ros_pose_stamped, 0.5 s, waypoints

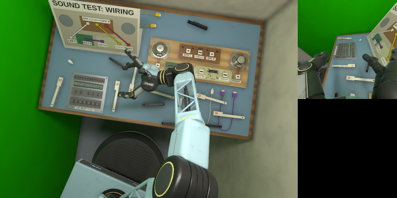R 594 179 238, -33 83 -45, 94 28 -19, 103, tips 0 -68 176, 30 125 157, 0 58 178, -30 125 157. Base. Camera 500 14 1205, 6 3 -100, 39 -92 -1
pose: {position: {x: 0.5939, y: 0.1792, z: 0.2382}, orientation: {x: -0.549, y: -0.651, z: -0.246, w: 0.463}}
gripper: {position: 0.1030}
thumb: {thumb_x: 0.0000, thumb_y: -0.0682, thumb_z: 0.1762}
index: {index_x: 0.0303, index_y: 0.1246, index_z: 0.1570}
middle: {middle_x: 0.0000, middle_y: 0.0581, middle_z: 0.1780}
ring: {ring_x: -0.0303, ring_y: 0.1246, ring_z: 0.1570}
base: {forward: 0.0000, left: 0.0000, turn_left: 0.000}

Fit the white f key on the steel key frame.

pose: {position: {x: 0.5791, y: 0.1903, z: 0.2057}, orientation: {x: -0.442, y: -0.779, z: -0.151, w: 0.418}}
gripper: {position: 0.0675}
thumb: {thumb_x: 0.0000, thumb_y: -0.0520, thumb_z: 0.1758}
index: {index_x: 0.0303, index_y: 0.1248, index_z: 0.1568}
middle: {middle_x: 0.0000, middle_y: 0.0369, middle_z: 0.1780}
ring: {ring_x: -0.0303, ring_y: 0.1244, ring_z: 0.1568}
